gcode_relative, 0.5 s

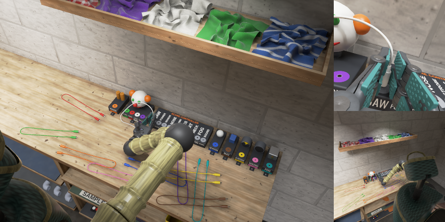R 923 -94 922, 99 -12 1, -12 -99 0, 11. Camera -117 -545 2249, 63 22 -75, 33 -95 0

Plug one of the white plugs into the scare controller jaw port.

G91 G1 X-0.2 Y0.0 Z-11.6 A0.0 B0.0 C0.0 S0.5
